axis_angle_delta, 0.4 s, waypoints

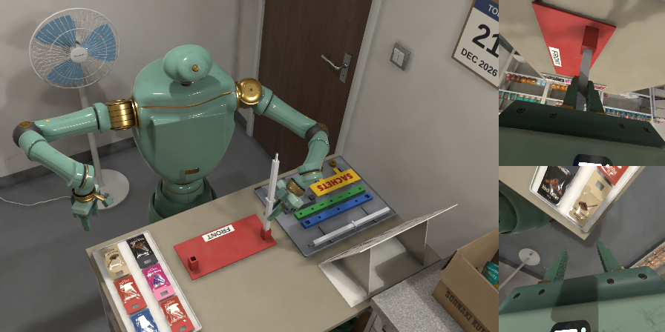R 399 -408 175, 0 1 -100, 87 -49 0, 55. L 519 178 133, 12 -70 -70, 99 17 0, 16. Base. Camera 1577 -382 1543, -65 29 -70, 34 94 7

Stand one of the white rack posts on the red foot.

right position: 0.0 0.0 0.0
left position: 0.0 0.0 -1.0; rotation: -0.79 0.60 0.12 0.1; gripper: 0.0
base: 0.0 0.0 0.0
